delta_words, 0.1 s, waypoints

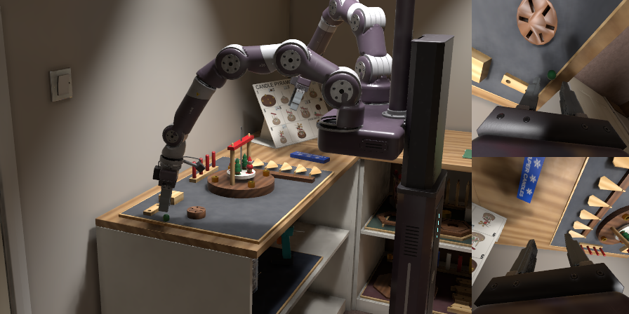R 227 494 2425, -34 94 0, 0 0 -100, 56. L -213 664 1763, -17 99 1, -1 1 -100, 40. Base. Camera 728, 0 28 96, 100 0 0

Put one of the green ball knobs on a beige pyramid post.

R right 0 tipright 1 L left 1 down 10 near 1 tipaway 0 B500500500
